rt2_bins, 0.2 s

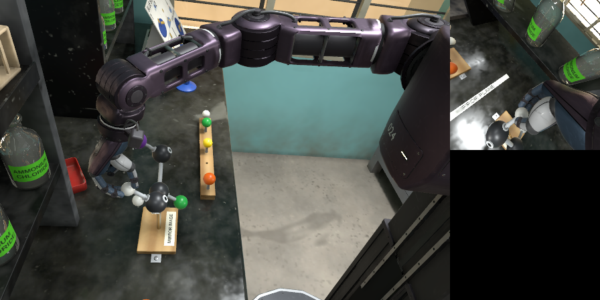R 579 33 242, -45 -5 -89, 85 27 -45, 16, tips 12 25 104, 20 53 105, 5 55 105, -8 36 47, -18 35 43. Base. Camera 444 441 727, -6 -75 -66, -99 -4 13

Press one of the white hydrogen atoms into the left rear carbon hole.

0 126 128 128 128 128 128 251 129 134 124 127 124 126 128 124 126 128 128 128 128 128 128 128 128 128
